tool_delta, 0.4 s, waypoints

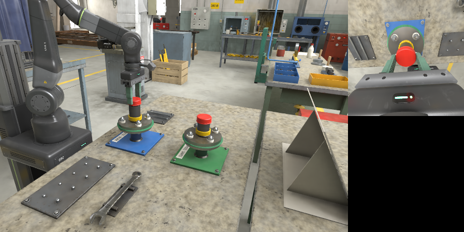R -156 327 911, 0 100 0, -36 0 -93, 55. Base. Camera 523, 1 40 92, 100 -3 0

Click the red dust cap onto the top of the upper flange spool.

R501499522500500501490 B500500500
